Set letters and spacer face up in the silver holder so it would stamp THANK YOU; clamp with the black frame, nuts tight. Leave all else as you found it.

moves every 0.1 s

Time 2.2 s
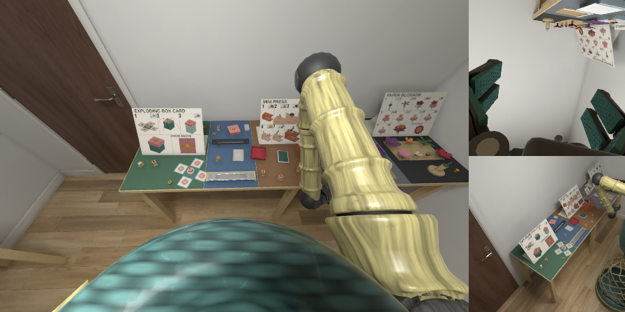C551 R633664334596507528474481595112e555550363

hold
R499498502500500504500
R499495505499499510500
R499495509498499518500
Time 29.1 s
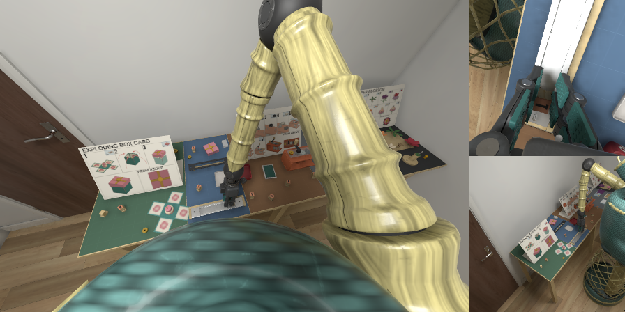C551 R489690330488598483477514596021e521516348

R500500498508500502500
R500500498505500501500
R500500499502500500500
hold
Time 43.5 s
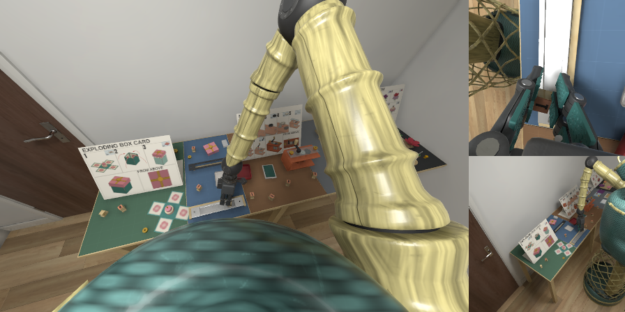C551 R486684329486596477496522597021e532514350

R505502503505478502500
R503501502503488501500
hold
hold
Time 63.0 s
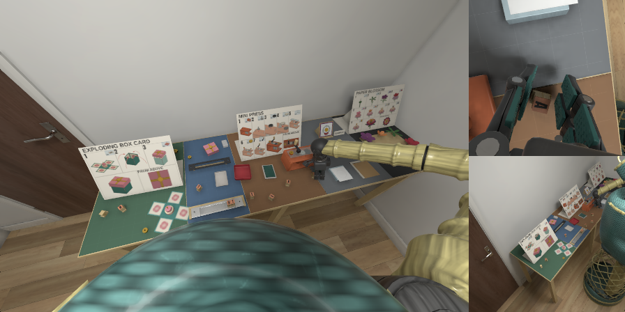C551 R621694371533594491475500403037e666576297

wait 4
R499499500
hold
hold
R499499500500500500479
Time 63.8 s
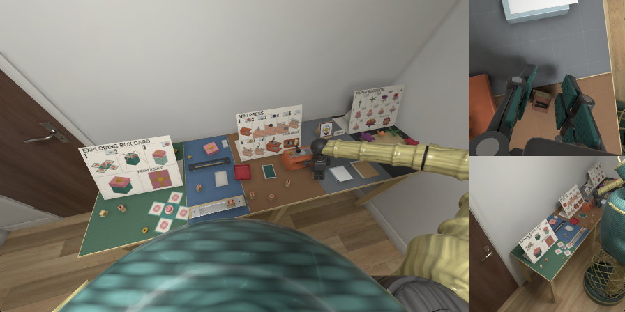C551 R621694371533594491475500403037e666576297

hold
hold
hold
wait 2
R499492500500499500500
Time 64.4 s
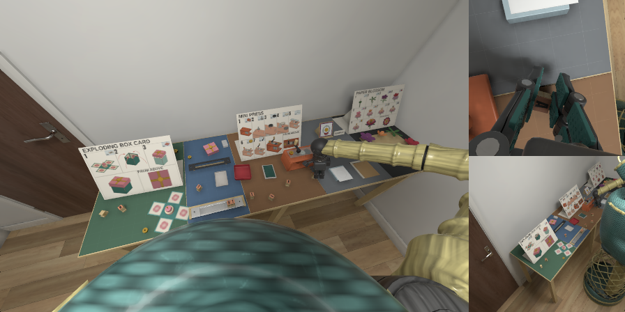C551 R621694371533594491475500403021e666576297

R498484499500497500500
R491476499500491503500
R481473498500482506500e508493485
R465475496502473507500e507496486
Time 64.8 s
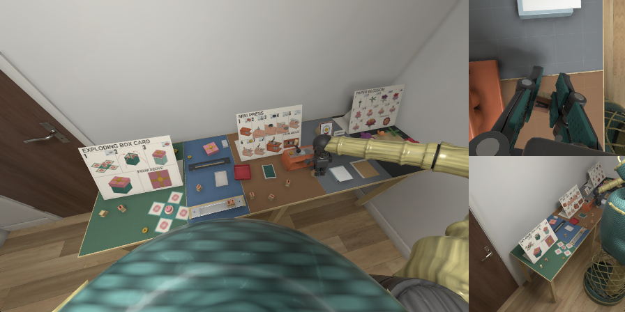C551 R616684371530595497490500400021e668573292

R452481494505466507500
R443486493507462507500
R439491491506460505500
R438495489505459502500e494499512
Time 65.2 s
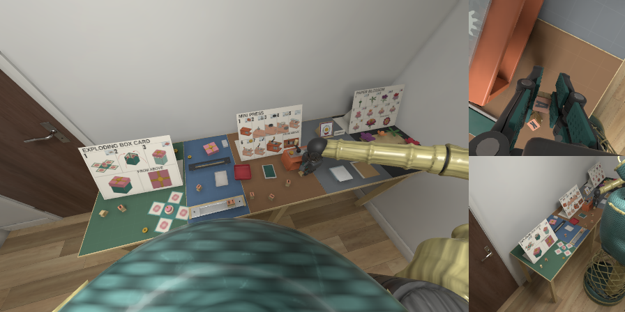C551 R594678368518597518543509410021e669570291

R438498489504458500500e490501519
R440499487502458498500e486500525
R442499486501459496500
R443500486500458495500
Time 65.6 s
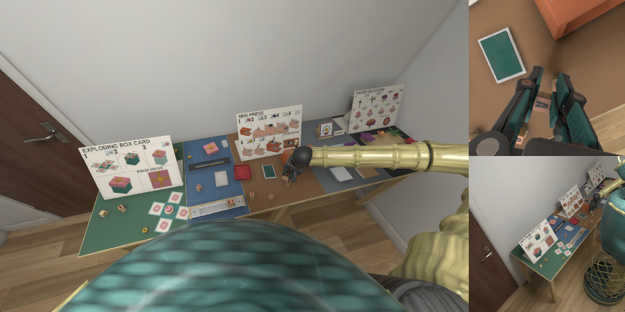C551 R567677363506596529588509454021e663570302

R444500485499458494500
R445500485498458494500e469489541
R446500483498459494500e465491541
R446500483498459494500e462487542
